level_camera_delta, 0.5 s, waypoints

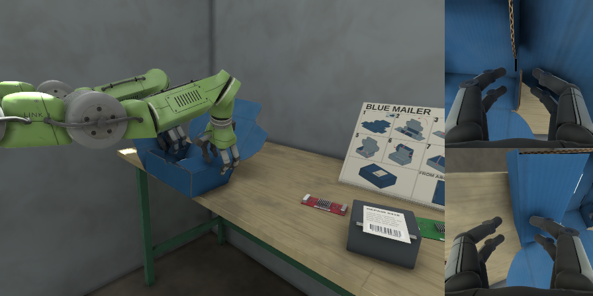R -8 271 770, -3 91 42, -67 -34 66, 45, tips 18 -36 146, 18 26 144, -18 36 146, -18 -35 147. L -185 285 971, 15 98 16, -73 0 68, 43, tips 18 30 147, 18 -29 147, -18 -30 147, -18 30 147. Base. Camera 1165, 0 28 96, 100 -1 0

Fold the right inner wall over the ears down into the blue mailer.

R501517495496500498478t500499500i500486500m500500500r500500500 L502502499500500500500t500500500i500500500m500501500r500500500 B500500500
